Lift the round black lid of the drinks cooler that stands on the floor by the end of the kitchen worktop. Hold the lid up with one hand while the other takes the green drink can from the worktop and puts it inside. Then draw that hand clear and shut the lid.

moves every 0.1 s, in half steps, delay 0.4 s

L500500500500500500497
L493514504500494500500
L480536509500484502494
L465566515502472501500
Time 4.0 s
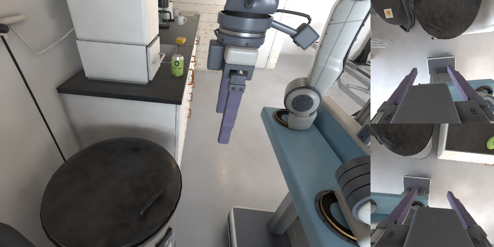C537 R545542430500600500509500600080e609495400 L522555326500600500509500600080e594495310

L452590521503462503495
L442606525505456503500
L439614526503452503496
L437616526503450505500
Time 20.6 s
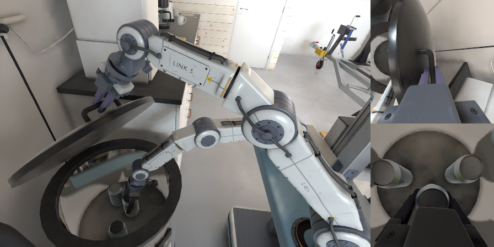C537 R448714373471596495483500599066e526612387 L445578368443579523435440547014e545553329

R500526500
R500520500
R500512500
hold
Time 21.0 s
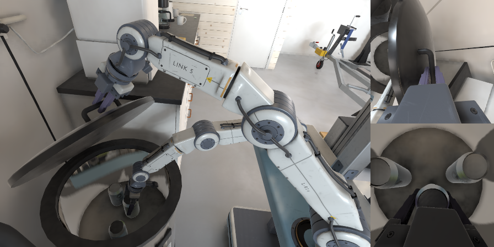C537 R448719373471596495483500599066e526616387 L445578368443579523435440547014e545553329

hold
hold
R500498500 L496498501
hold
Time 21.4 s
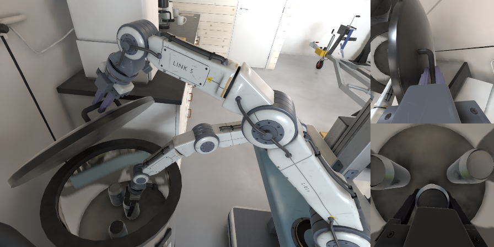C537 R448721373471596495483500599066e526619387 L445578368443579523435440547014e545553329

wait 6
R500500500500500500514
hold
hold
hold
R502496500
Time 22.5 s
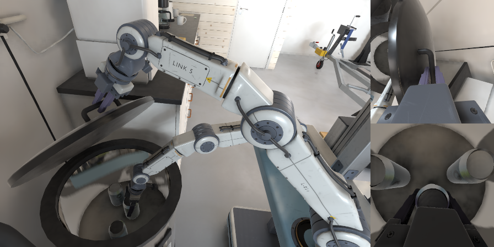C537 R448721373471596495483500599066e526618387 L445578368443579522435440547014e545553329

R502472500
R504442499
R507406494500498500500
R512380491
R518364483500496498500
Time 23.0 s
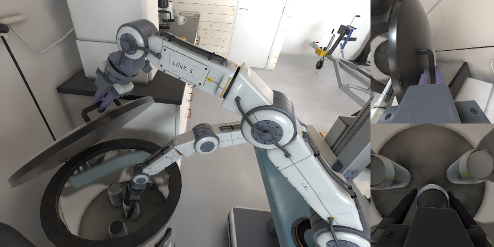C537 R448721373471596495483500599080e526617387 L445577368443579522435440547014e545553329

R524358480500496498500
R530358472500494498500
R535360468500492500500
R540362463500492500500
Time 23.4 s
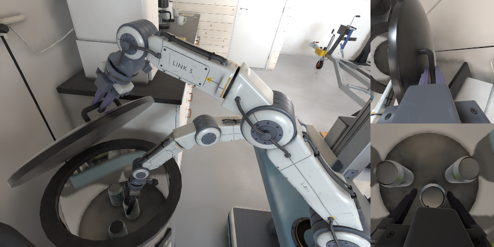C537 R449707372471595495482500598080e527601386 L445577368443579523435440547014e545553329

R548364463500492500500
R559368473500492498500
R571374486
R581384510500498498500
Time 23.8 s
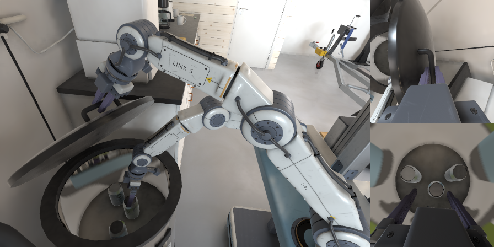C537 R453685368471595494479500598080e532581385 L445577368443579523435440547014e545553329

R590394531501502498500
R597404550502506500500
R601414565502508500500
R604422575500512500500
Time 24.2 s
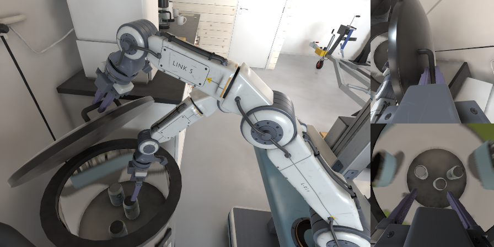C537 R462665365471595492476500597080e543563385 L445577368443579523435440547014e545553329

R606430582500514498500
R605436587500516498500
R604442591500518498500
R603446596500520498500
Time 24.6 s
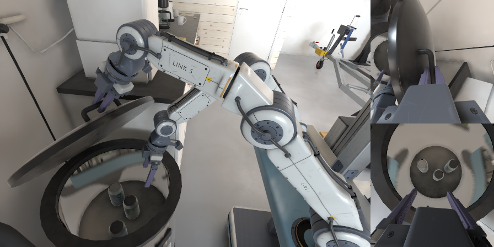C537 R477650372471595494478500598080e557548390 L445577368443579523435440547014e545553329

R603450597501522498500
R601454598501524498500
R596458595502526500500
R586464587502526500500
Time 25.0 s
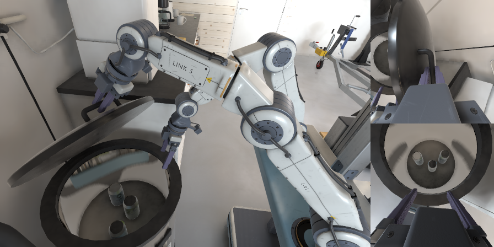C537 R492640385470595496486500599080e573537397 L444577368443579523435440547014e545553329

R573472574500522500500
R548482550500516498500
hold
hold
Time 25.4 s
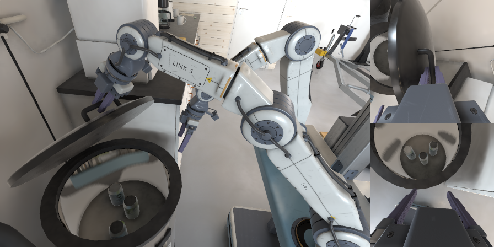C537 R507633400470595499499500600080e589532401 L444577368443579523435440547014e545553329

hold
hold
hold
L517518485499496496500
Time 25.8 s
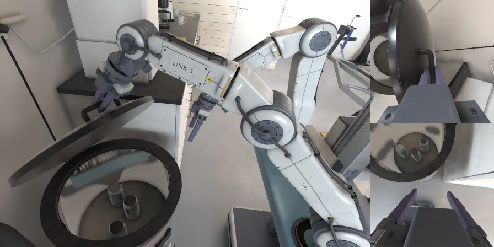C537 R515630407471596501507501600080e595531402 L445577368443579523435440547014e545553329

L538540472496498491500
L560568454492498485500
R500500500 L576590443491498480500
L584606439488498476500
L585616437487498472500
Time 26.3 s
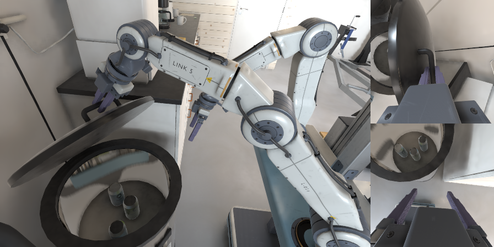C537 R515630408471596502507500600080e595531402 L445578368443579522435440547014e547550328

L582622440489500472500
L578626443489500472500
L572630449489500472500
L566630452489498474500
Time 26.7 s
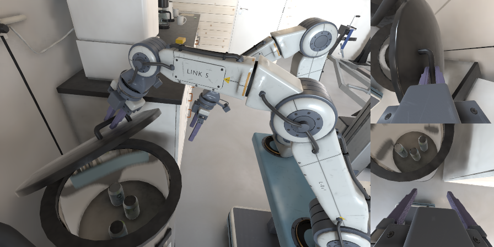C537 R515630408471596502507500600080e595531402 L456591360450585517430449550014e558542323

L561634458491498471500
L556638461491498471500
L549638467491498471500
L542632471491498471500
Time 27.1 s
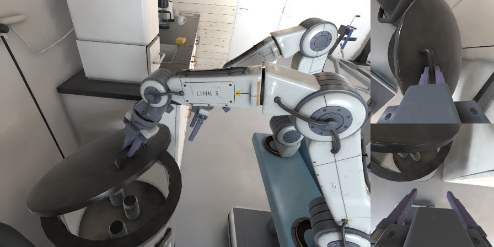C537 R515630408471596502507500600080e595531402 L468610352462592512425462554014e561540321

L533620477494498475500
L527604483495498479500
L518582489496498484500
L513562493497498488500
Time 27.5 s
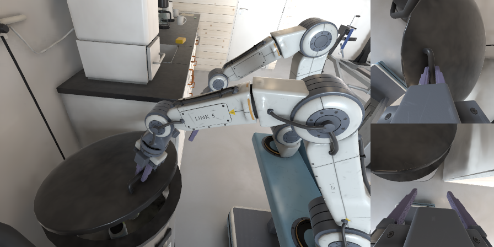C537 R515630408471596502507500600080e595531402 L476631346474596507421475556014e557542322

L507542496498498490500
L503528497
L502518500
L502510500501498496500
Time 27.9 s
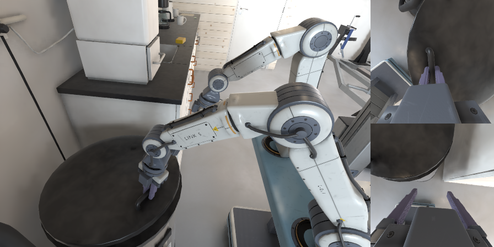C537 R515630408471596502507500600080e595531402 L480647343484599504419485557014e550547323

L500508500
L500508500
hold
hold
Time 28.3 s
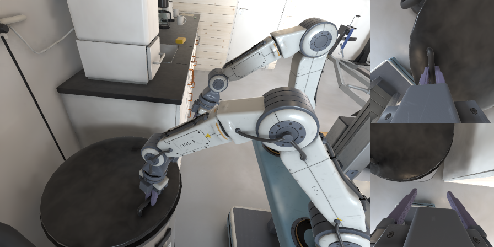C537 R515630408471596502507500600080e595531402 L481652343487599503419488557014e548549324

hold
hold
L499498502500496498522
hold
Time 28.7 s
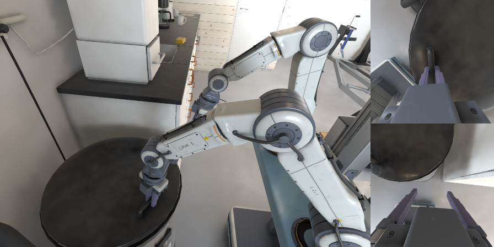C537 R515630408471596502507500600080e595531402 L481654342488599503419489557014e547550324

L500500500500498498500
hold
L502496500500500500506
L506474499
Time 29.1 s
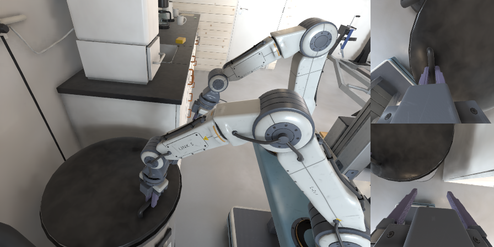C537 R515630408471596502507500600080e595531402 L481654343488599503418489557036e547550324

L510448498500500500512
L516416496
L519394495500500500515
L525384494
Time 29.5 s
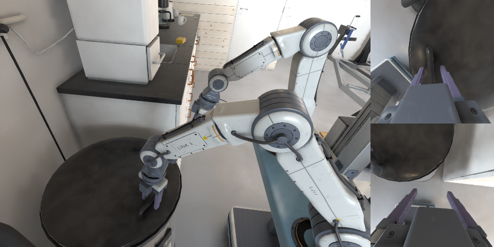C537 R515630408471596502507500600080e595531402 L481654343489599503418489556042e547550324

L529382491500500500511
L529394491
L527408491
L519436493
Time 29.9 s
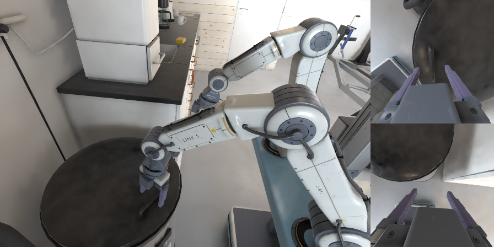C537 R515630408471596502507500600080e595531402 L483642342488599503418489556069e554544322

hold
hold
L502496500
hold
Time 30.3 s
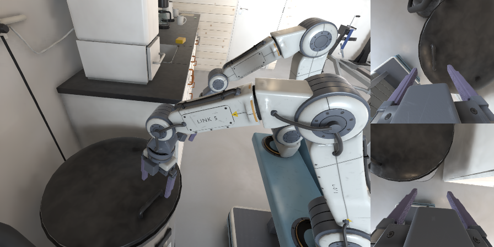C537 R515630408471596502507500600080e595531402 L487626341488599503418489556080e562539319

hold
hold
hold
hold
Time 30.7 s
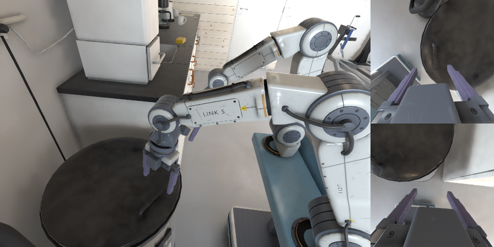C537 R515630408471596502507500600080e595531402 L488623340489599503418489556080e563538319

hold
hold
hold
hold
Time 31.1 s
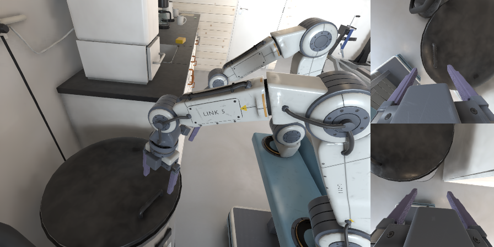C537 R515630408471596502507500600080e595531402 L488623341489599503418489556080e563538319

hold
hold
hold
hold
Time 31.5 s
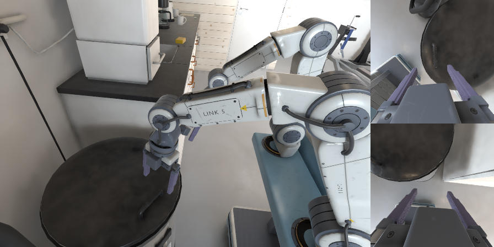C537 R515630408471596502507500600080e595531402 L488623341489599503418489556080e563538319

done
